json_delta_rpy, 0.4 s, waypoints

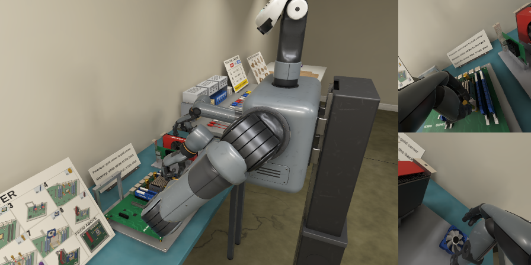R 585 -442 54, 0 1 -100, 100 -5 0, 76, tips 17 0 123, 28 93 125, 6 93 125, -13 41 67. L 426 -47 79, 0 0 -100, -95 -30 0, 7, tips 17 -34 123, 24 -57 125, 6 -57 124, -13 -40 66. Base. Camera -33 741 702, 37 -83 -43, -91 -41 0

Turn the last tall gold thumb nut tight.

{"right": {"position": {"x": -0.7, "y": 0.0, "z": 0.5}, "grip": 0.78, "thumb": {"thumb_x": 0.5, "thumb_y": 0.8, "thumb_z": 0.6}, "index": {"index_x": 0.2, "index_y": 0.1, "index_z": -0.2}, "middle": {"middle_x": 0.0, "middle_y": 0.2, "middle_z": 0.0}, "ring": {"ring_x": 0.0, "ring_y": -0.7, "ring_z": -0.3}}, "left": {"position": {"x": -0.6, "y": 1.6, "z": -0.3}, "rotation": {"roll": 0.0, "pitch": 0.5, "yaw": -36.7}, "grip": 0.00, "thumb": {"thumb_x": 0.9, "thumb_y": -14.6, "thumb_z": -4.4}, "index": {"index_x": -1.0, "index_y": 7.7, "index_z": -2.5}, "middle": {"middle_x": 0.0, "middle_y": 6.1, "middle_z": -2.2}, "ring": {"ring_x": 0.0, "ring_y": 0.0, "ring_z": -4.3}}, "base": {"forward": -0.1, "left": 0.0, "turn_left": -0.1}}
